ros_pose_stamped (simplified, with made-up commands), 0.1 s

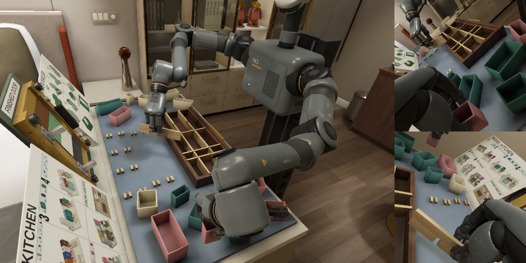R 583 -23 119, 1 5 -100, 62 78 5, 0, tips 17 38 123, 24 55 124, 6 54 124, -14 42 56. L 603 431 132, 0 -1 -100, 14 99 -1, 24, tips 16 -26 123, 25 -66 125, 6 -67 124, -13 -42 59. Base. Camera 826 705 632, -41 -72 -56, -89 45 7
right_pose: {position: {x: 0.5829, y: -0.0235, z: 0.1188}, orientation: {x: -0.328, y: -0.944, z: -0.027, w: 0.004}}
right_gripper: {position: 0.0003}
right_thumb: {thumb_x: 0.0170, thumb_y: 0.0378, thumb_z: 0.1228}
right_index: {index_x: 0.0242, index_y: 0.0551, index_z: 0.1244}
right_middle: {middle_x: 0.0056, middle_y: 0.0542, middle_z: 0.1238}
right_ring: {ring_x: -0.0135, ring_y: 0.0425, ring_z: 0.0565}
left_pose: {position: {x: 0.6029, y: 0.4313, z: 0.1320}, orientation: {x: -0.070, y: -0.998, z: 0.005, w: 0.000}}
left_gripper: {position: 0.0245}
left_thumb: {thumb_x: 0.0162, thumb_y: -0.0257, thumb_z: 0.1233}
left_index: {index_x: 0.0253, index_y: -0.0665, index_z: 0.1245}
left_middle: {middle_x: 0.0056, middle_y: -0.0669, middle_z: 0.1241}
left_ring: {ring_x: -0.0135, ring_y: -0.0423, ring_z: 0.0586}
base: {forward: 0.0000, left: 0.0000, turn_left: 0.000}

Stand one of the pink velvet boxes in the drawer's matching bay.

right_pose: {position: {x: 0.5512, y: -0.0446, z: 0.1186}, orientation: {x: -0.246, y: -0.969, z: -0.026, w: 0.013}}
right_gripper: {position: 0.0000}
right_thumb: {thumb_x: 0.0195, thumb_y: 0.0584, thumb_z: 0.1144}
right_index: {index_x: 0.0232, index_y: 0.0437, index_z: 0.1198}
right_middle: {middle_x: 0.0056, middle_y: 0.0452, middle_z: 0.1189}
right_ring: {ring_x: -0.0134, ring_y: 0.0425, ring_z: 0.0564}
left_pose: {position: {x: 0.6028, y: 0.4316, z: 0.1321}, orientation: {x: -0.070, y: -0.998, z: 0.004, w: 0.000}}
left_gripper: {position: 0.0096}
left_thumb: {thumb_x: 0.0172, thumb_y: -0.0362, thumb_z: 0.1213}
left_index: {index_x: 0.0243, index_y: -0.0596, index_z: 0.1226}
left_middle: {middle_x: 0.0056, middle_y: -0.0612, middle_z: 0.1221}
left_ring: {ring_x: -0.0134, ring_y: -0.0423, ring_z: 0.0575}
